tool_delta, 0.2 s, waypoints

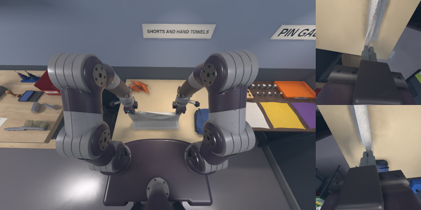R 134 628 333, 0 100 1, 0 -1 100, 4. L -168 628 333, 0 100 1, 0 1 -100, 4. Base. Head 0 58. Camera 1623, 0 85 53, 100 0 0

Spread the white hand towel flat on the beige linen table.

R499523524499500500496 L500476524501500500496 B500500500
